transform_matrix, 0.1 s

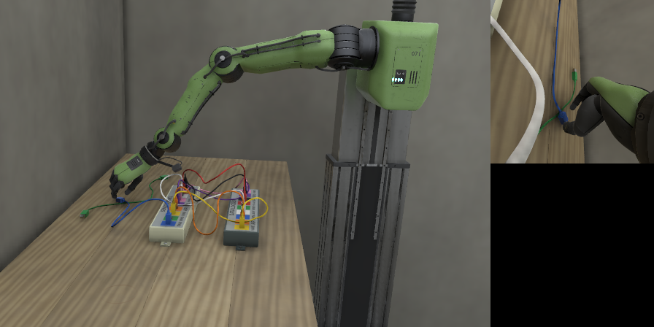R 39 -807 34, -43 -37 -82, 69 -73 -3, 16, tips 15 25 124, 15 69 126, 6 43 75, -10 40 66. Base. Camera 1482 -547 543, -96 8 -27, 7 100 4
matrix: 0.588 0.685 -0.430 0.039 0.575 -0.728 -0.374 -0.807 -0.569 -0.027 -0.822 0.034; gripper: 0.016; thumb: 0.015 0.025 0.124; index: 0.015 0.069 0.126; middle: 0.006 0.043 0.075; ring: -0.010 0.040 0.066
base: 0.000 0.000 0.000

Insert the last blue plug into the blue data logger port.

matrix: 0.624 0.673 -0.397 0.037 0.581 -0.739 -0.341 -0.806 -0.523 -0.018 -0.852 0.029; index: 0.015 0.068 0.126
